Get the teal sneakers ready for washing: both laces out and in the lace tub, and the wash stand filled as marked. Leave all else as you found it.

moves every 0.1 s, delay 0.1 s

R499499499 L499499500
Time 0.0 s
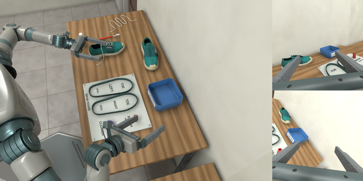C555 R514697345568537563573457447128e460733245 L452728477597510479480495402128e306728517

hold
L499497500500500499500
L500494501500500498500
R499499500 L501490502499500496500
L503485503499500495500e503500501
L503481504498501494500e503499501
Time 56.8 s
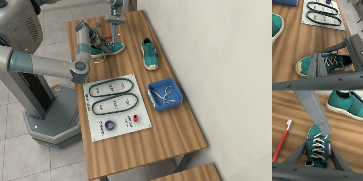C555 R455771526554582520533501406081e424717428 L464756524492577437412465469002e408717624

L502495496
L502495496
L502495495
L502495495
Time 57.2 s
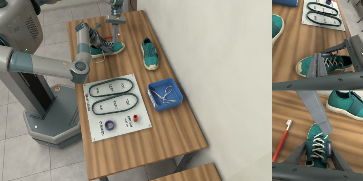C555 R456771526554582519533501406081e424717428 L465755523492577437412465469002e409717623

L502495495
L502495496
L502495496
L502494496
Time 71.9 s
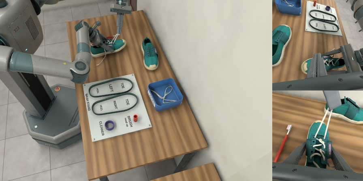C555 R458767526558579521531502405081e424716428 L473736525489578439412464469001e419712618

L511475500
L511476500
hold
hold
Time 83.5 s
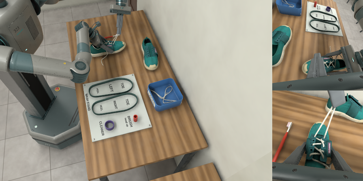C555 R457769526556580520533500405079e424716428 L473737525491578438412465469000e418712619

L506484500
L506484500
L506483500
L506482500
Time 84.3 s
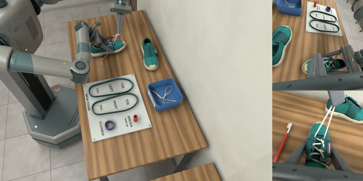C555 R457768526557579520532500405079e424716428 L473736525490578438412464469000e419712618

L508480500
L508479500
L509479500
L509478501
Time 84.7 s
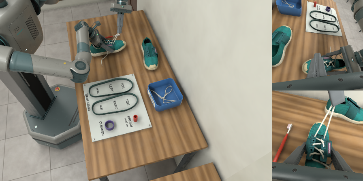C555 R457768527558579520532501405079e424716428 L474735525490578439412464469000e419711618

L509478501
L509477501
L510476501
L510476501
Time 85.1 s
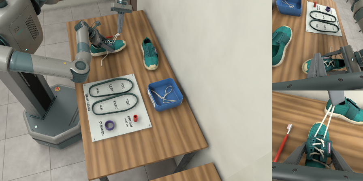C555 R458767527558579520532501405079e424716428 L474734526489578439412464469000e420711617

L510475501
L510475501
L511474501
hold
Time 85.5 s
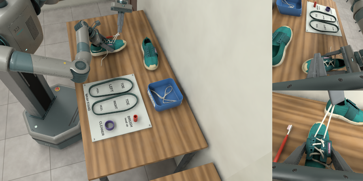C555 R458767527559578521532501405079e424715428 L474734526489579439412464469000e420711617

hold
hold
hold
L506486499
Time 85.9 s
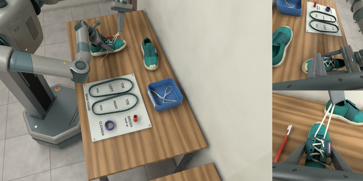C555 R458766527559578521532501405079e424715428 L474733526489579439412464469000e421711617

L502495498
L498503497
L495508496
L493513495
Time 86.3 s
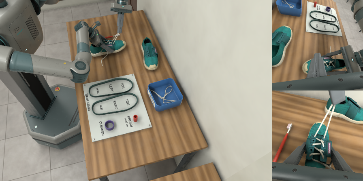C555 R457768526557579520532501405079e424716428 L474735525490578439412465469000e419712618

L492515495
L493512496
hold
hold
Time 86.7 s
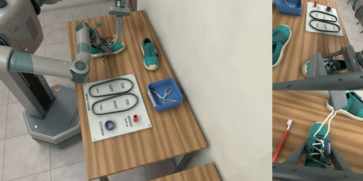C555 R455771526554582520533500406079e424717429 L472740524492577437412465469000e415713620

hold
hold
hold
hold
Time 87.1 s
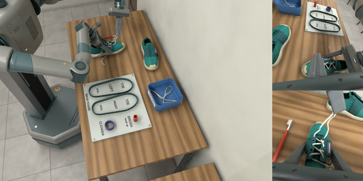C555 R455771526554582520533501406079e424717428 L471741524493577436412465469000e415713620

hold
hold
hold
hold
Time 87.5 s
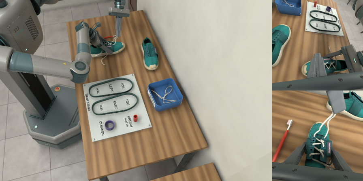C555 R455771526554582520533501406079e424717428 L471741524493577436412465469000e415713620

hold
hold
hold
hold
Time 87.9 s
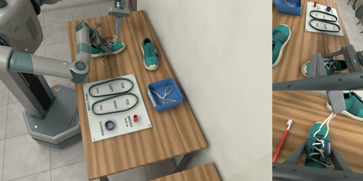C555 R455771526554582520533501406079e424717428 L471741524493577436412465469000e415713620

hold
hold
hold
hold
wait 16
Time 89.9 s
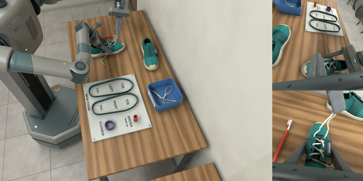C555 R455771526555581520533501406079e424717428 L471741524493577436412465469000e415713620

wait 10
L501509504
L504519508
L506528511
L507531512
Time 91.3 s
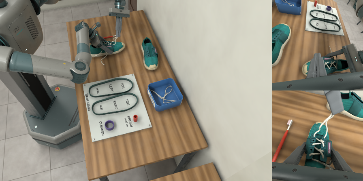C555 R455771526555581520533501406079e424717428 L472744525493577436412465469000e414714621

L507531512
L507528511501500500516
L504519508
L502510504
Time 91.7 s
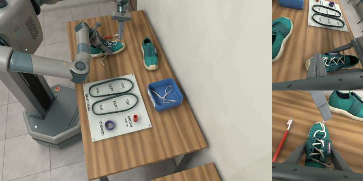C555 R455771526555581520533501406079e424717428 L474754529492577436412465469004e412717621

hold
L499499501
L499489505
L497480510500500500497
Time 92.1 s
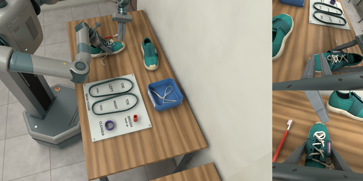C555 R455771526555581520533501406079e424717428 L475757530492577437412465469016e411717621

L488477511500500501500e494489509
L476481507501501503500
L466489501501501504500
L461495497501501505500
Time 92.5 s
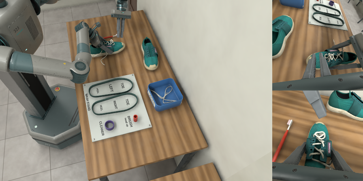C555 R455771526555581520533501406079e424717428 L472751533492577437412465469013e409714624

L460499495501501505500
L462500494501501505500
L473500495
hold
